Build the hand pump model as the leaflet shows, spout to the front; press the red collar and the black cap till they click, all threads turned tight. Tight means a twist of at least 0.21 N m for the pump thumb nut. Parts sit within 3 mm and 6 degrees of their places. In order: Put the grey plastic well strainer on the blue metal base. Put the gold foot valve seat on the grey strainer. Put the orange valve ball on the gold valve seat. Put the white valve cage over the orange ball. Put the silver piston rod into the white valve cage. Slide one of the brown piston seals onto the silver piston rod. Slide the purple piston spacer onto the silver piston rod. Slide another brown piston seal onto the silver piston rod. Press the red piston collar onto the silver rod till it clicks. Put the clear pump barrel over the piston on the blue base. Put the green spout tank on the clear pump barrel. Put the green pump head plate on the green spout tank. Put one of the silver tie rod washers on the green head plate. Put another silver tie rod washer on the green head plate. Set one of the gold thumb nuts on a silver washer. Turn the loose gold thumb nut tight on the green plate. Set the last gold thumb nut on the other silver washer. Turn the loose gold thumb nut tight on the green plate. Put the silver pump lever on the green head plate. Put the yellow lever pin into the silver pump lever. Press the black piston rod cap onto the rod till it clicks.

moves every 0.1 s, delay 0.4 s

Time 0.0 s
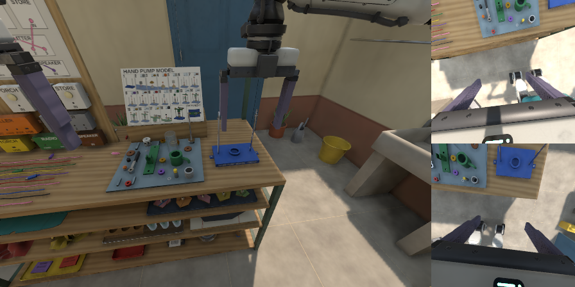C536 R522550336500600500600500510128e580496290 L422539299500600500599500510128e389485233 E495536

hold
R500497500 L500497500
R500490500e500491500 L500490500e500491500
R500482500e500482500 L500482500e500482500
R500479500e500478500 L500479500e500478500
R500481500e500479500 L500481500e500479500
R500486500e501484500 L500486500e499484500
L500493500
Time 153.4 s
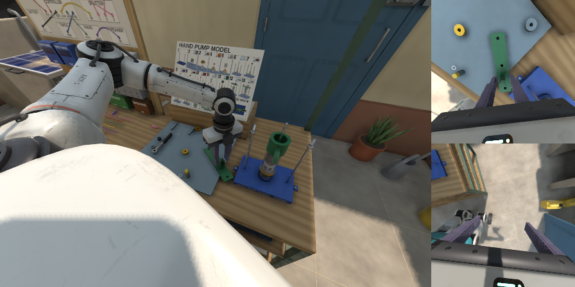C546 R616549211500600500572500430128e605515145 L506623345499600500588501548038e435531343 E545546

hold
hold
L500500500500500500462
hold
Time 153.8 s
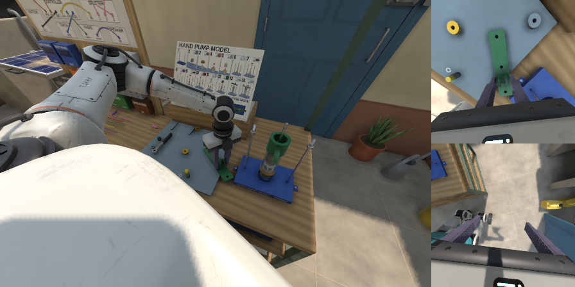C546 R616549211500600500572500430128e605515145 L506629345500600500588500547038e436533343 E545546

hold
hold
hold
hold
L500498500
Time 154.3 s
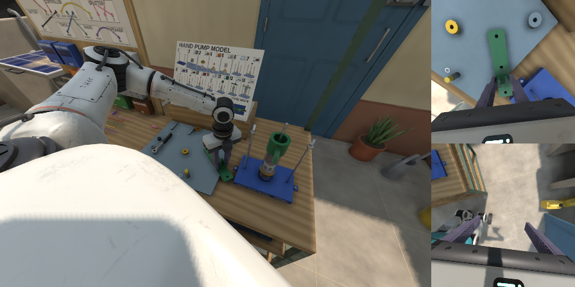C546 R616549211500600500572500430128e605515145 L506629345500600500588500547035e436534343 E545546

L500489500
L501478500500499500500
L502465496500497500500e496487498
L503454492500495500500e495481497
L507449488500491500500
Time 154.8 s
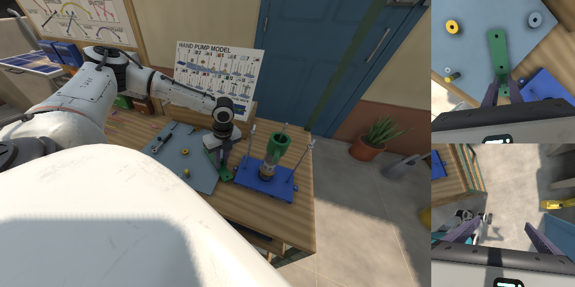C546 R616549211500600500572500430128e604515145 L506629345500600500588500547024e436533343 E545546

L510449485500488501500
L515449484500487501500
L519451483500487500500
L523452483499486500500e522476499
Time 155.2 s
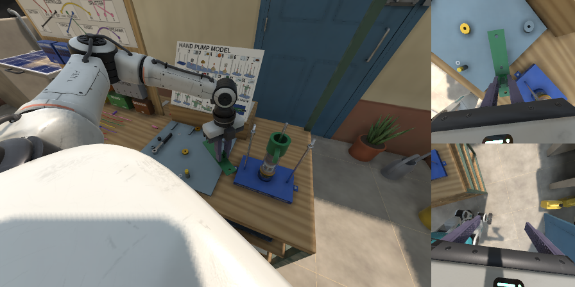C546 R616549211500600500572500430128e605515145 L507612343501600500585499552024e434528342 E545546

L526453485499486500500e527472497
L528454486500487500500
L529456486500487500500
L532456488500486500500
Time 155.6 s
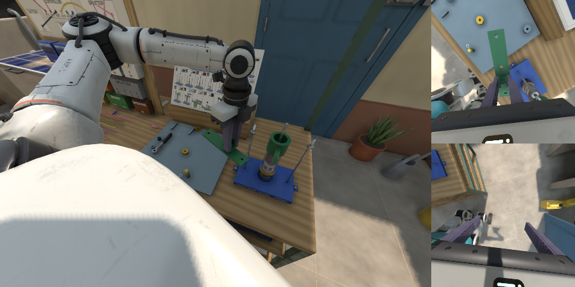C546 R616548211500600500572500430128e605515145 L513593337500600500575500566024e438520342 E545546

L535457492500486500500
L538461496501487500500
L542467500501488499500
L547477505500491499500
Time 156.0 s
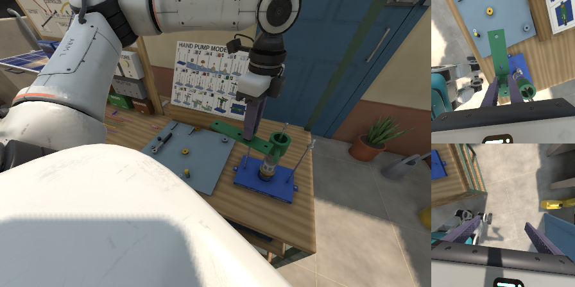C546 R616548211500600500572500430128e605515145 L526570330500600499557501582024e450509341 E545546

L548489509500494500500e546494483
L537503508501497500500
L523511506
L510512504
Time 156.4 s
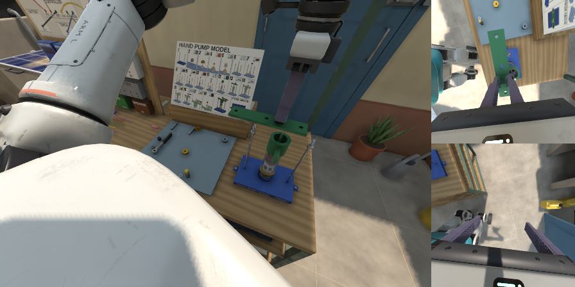C546 R616548211500600500572500430128e605515145 L544554329500600499540501592024e467500335 E545546

L502507502
L500504500
L500502500
hold
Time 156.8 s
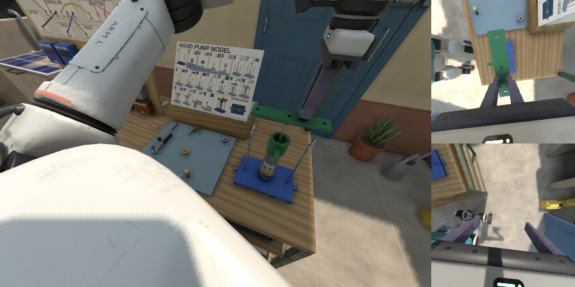C546 R616549211500600500572500430128e604515145 L557556332499600500537500593024e483500330 E545545

hold
hold
L499502500
L499505500
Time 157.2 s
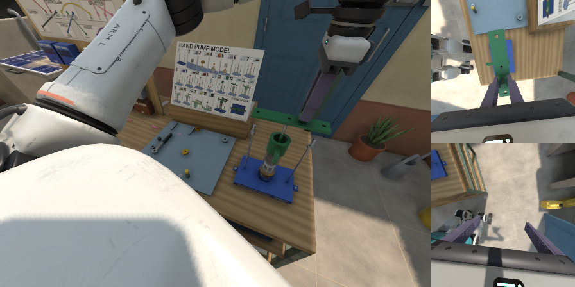C546 R616549211500600500572500430128e604515145 L558558332500600500537500593024e483501331 E545546

L499507500
L500509500
L500514500
L500519500
L500518500
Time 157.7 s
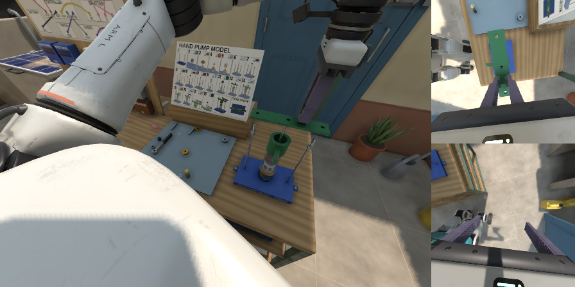C546 R616549211500600500572500430128e605515145 L557559332500600500537500593024e483502331 E545546

L500515500
L500515500
L500516500e498504502
L500514500e497502501
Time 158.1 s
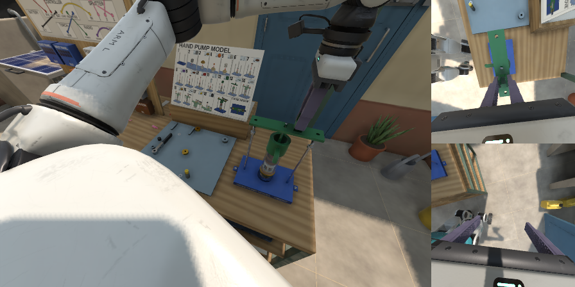C546 R616549211500600500572500430128e605515145 L557566332500600500537500593024e483504333 E545546

L500509500
hold
L500501500
hold
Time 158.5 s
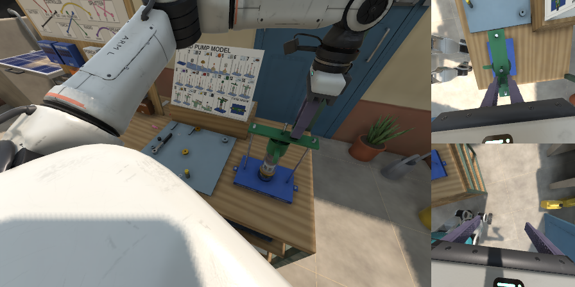C546 R616549211500600500572500430128e604515145 L557573332500600500537500593024e483507334 E545546

hold
L500501500500501500510
hold
L500501500500500500500
hold
L500494500
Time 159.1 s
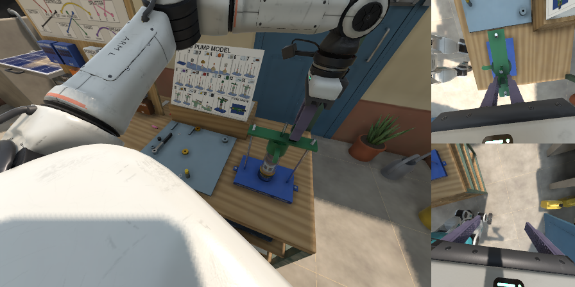C546 R616549211500600500572500430128e605515145 L558574332500600500537500593024e482507334 E545546

L500485500
L500478499
L499475500
L493479503
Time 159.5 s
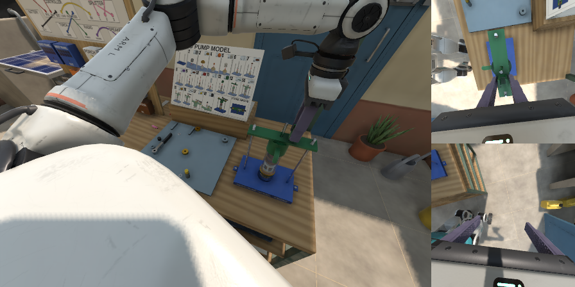C546 R616549211500600500572500430128e604515145 L557575332500600500537500593034e482507334 E545546

L481488509
L468497516500501500500
L458502521e459501513
L454506523500501500500e454504512
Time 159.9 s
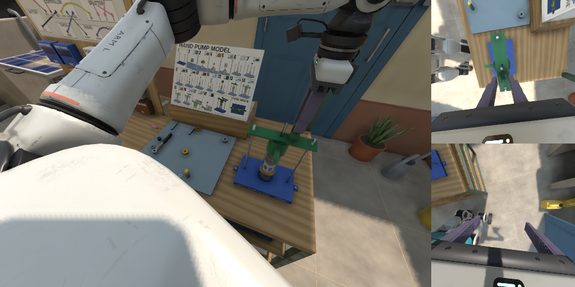C546 R616549211500600500572500430128e604515145 L557565332500600500537500593034e482504333 E545546

L453508523500502500500e454508510
L454510524500503501500
L454512525
L455516525499502501491
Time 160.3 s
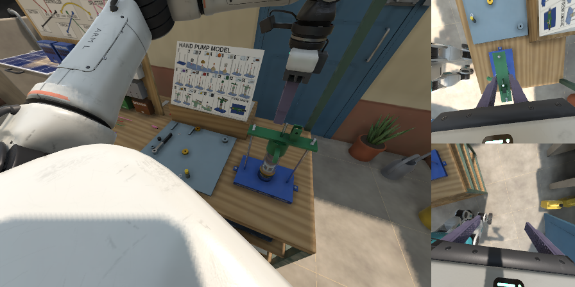C546 R616549211500600500572500430128e605515145 L542564339501600500538499592034e470504337 E545546

L457519526500502501500
L460522527500502501500e466515499
L463526527500502501500
L466529527500503500500
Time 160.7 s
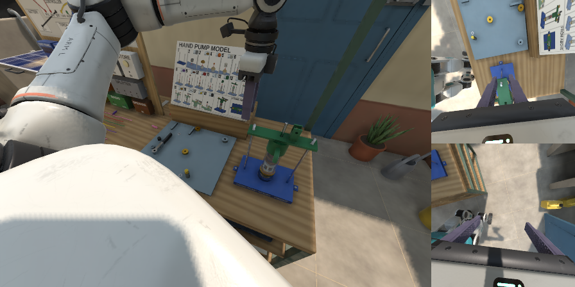C546 R616548211500600500572500430128e604515145 L522569350501600500541499591034e450509340 E545546

L467532527
L466532527501502500500
L464529526501502500500
L463527525500502501500
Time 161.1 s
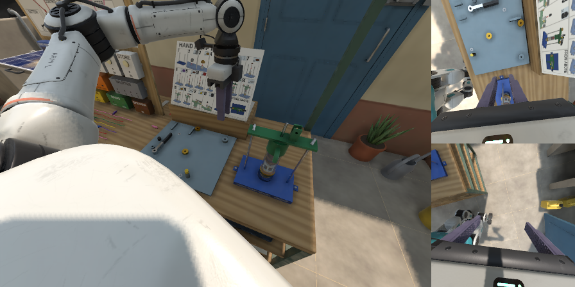C546 R616548211500600500572500430128e605515145 L505579361500600500545500590034e434516340 E545546

L463528526500502501500
L463528527500502500500e484508493
L463528526501502500500
L464528526501502500500
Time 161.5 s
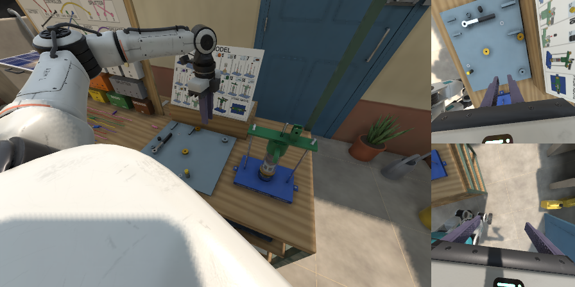C546 R616548211500600500572500430128e605515145 L489592372501600500547500588025e424525338 E545546

L464529526500502500500
L465529527500502500500
L465530527501502501500
L468529524
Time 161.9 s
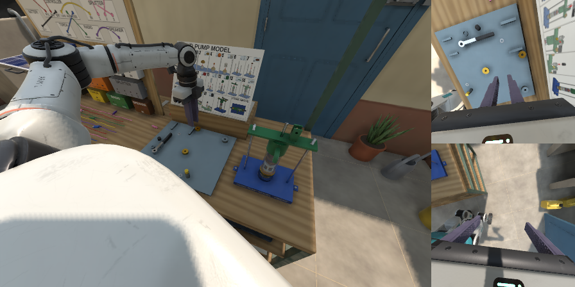C546 R616548211500600500572500430128e605515145 L473605384500600500550500586025e417529336 E545546

L473526520501501500500
L481524514
L491522507
L499517502
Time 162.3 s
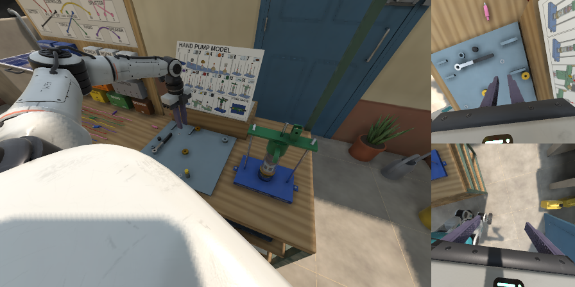C546 R616548211500600500572500430128e605515145 L458618395500600499553501585025e416533335 E545546

L500510500
L500505500
hold
L501501500
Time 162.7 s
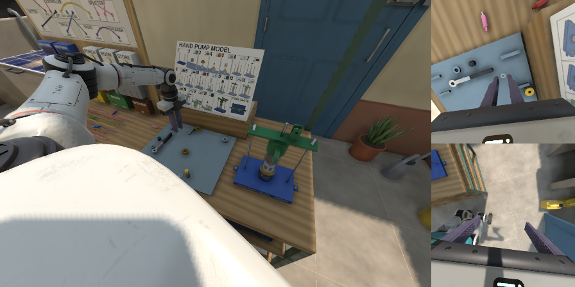C546 R616548211500600500572500430128e605515145 L451628400500600499553500584025e418536337 E545546

hold
hold
hold
L500506500
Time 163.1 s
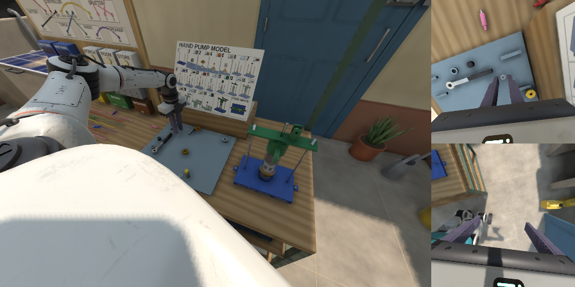C546 R616548211500600500572500430128e605515145 L451630400500600500553500585025e419537337 E545546

L500512500e505500504
L500513500
L500510500
L499507500
hold
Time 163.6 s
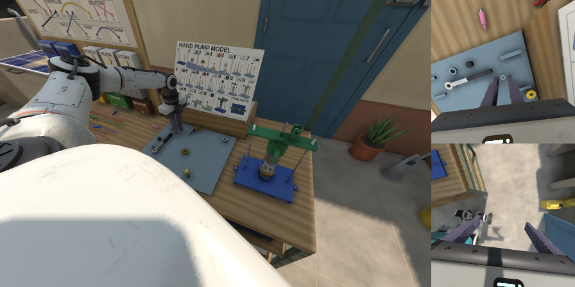C546 R616548211500600500572500430128e605515145 L451632400500600500553500585025e419537337 E545546

hold
hold
L500502500
L500501500500500500497
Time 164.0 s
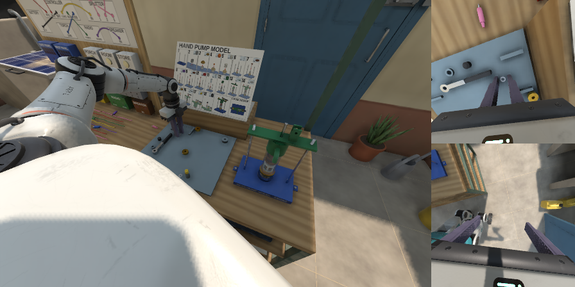C546 R616549211500600500572500430128e604515145 L451635400500600500553500585025e421538339 E545545

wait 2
L499501500500500500497
hold
L500501500500500500497
hold
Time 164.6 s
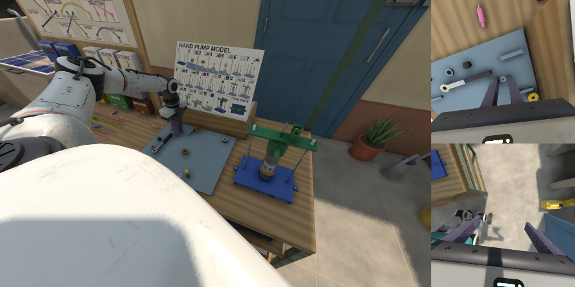C546 R616549211500600500572500430128e605515145 L451635400500600500553500585022e421537338 E545546

L500501501500500500497
hold
L500501500
L500500500
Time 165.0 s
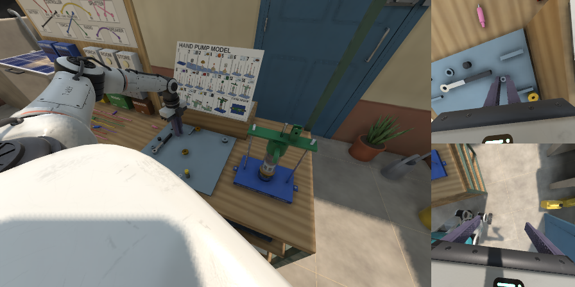C546 R616549211500600500572500430128e605515145 L451635400500600500553500585016e421537338 E545546

L501492499
L504483497
L514474490500502500500
L524470483500506500500
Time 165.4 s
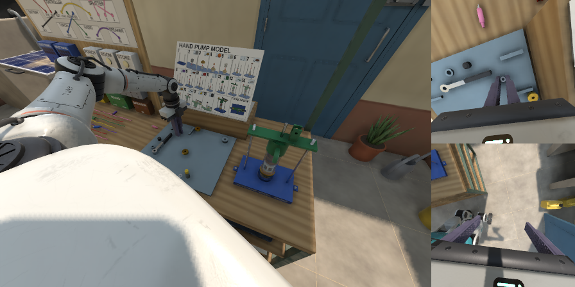C546 R616549211500600500572500430128e605515145 L451635400500600500553500585015e421537338 E545546

L530467478500511500500
L533467476499514500500
L534467476499515500500
L535467475499516500500e504489501
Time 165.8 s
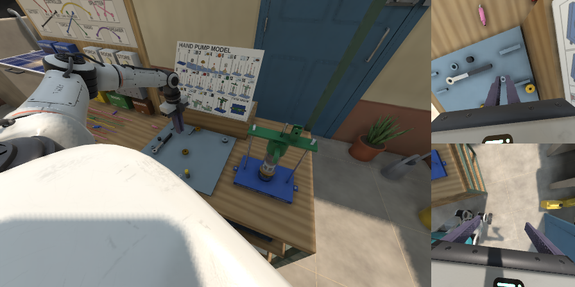C546 R616549211500600500572500430128e605515145 L455627397500600500556500583015e418536337 E545546

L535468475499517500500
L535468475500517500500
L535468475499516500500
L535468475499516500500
